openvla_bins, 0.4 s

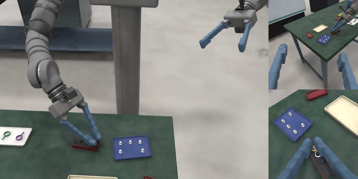R -124 155 774, 58 81 11, -58 50 -64, 5. L 287 -147 825, -60 72 -36, -67 -20 71, 124. Camera 639, 0 -78 -62

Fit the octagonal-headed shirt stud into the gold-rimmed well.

128 130 129 128 128 128 42 128 128 128 128 128 128 255
